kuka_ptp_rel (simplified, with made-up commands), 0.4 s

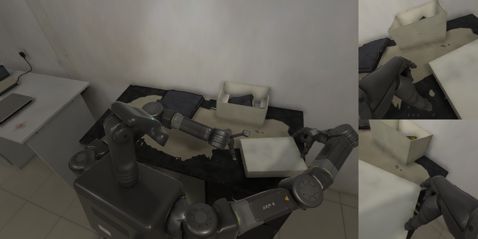R joints 92 46 -61 30 105 -78 -40, 658 -448 75, -13 28 -95, 90 43 0, 72, tips 15 -12 123, 15 106 124, 7 44 74, -10 40 66, -21 39 59. L joints 102 -9 -93 83 49 -91 124, 529 -176 75, 14 -28 -95, -90 -43 0, 71, tips 15 12 123, 15 -104 124, 6 -43 74, -10 -40 66, -22 -39 60. Torso joints 149. Base. Camera -86 -321 870, 59 41 -70, 49 -87 -10

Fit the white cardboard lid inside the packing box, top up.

R: PTP_REL {A1 0.06, A2 0.65, A3 0.36, A4 -0.80, A5 0.16, A6 -1.01, A7 -1.37}
R: GRIP(72.3)
L: PTP_REL {A1 -0.19, A2 -2.13, A3 0.14, A4 -1.21, A5 0.00, A6 -1.11, A7 0.92}
L: GRIP(70.7)
